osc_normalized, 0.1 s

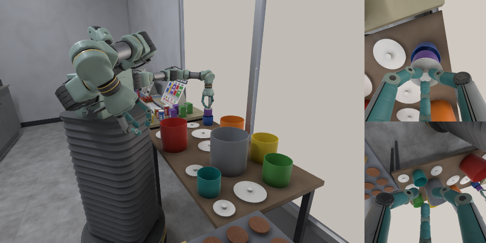R 429 -310 364, 17 47 -87, -14 88 45, 28, tips 0 -22 146, 19 11 147, -19 11 147. L 397 685 152, 0 -2 -100, 50 87 -1, 14, tips 0 15 145, 12 -7 145, -13 -8 145. Base. Camera 772 -801 589, -35 87 -34, 93 36 -3

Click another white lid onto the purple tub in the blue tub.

[0.000, 0.000, 0.000, 0.000, 0.000, 0.000, 0.60, 0.000, 0.000, 0.000, 0.000, 0.000, 0.000, 0.000, 0.000, 0.000, 0.000, -0.001, -0.036, 0.000, 0.000, 0.000, 0.77, 0.000, 0.000, 0.000, 0.000, 0.000, 0.000, 0.000, 0.000, 0.000, 0.000, 0.000, 0.000]
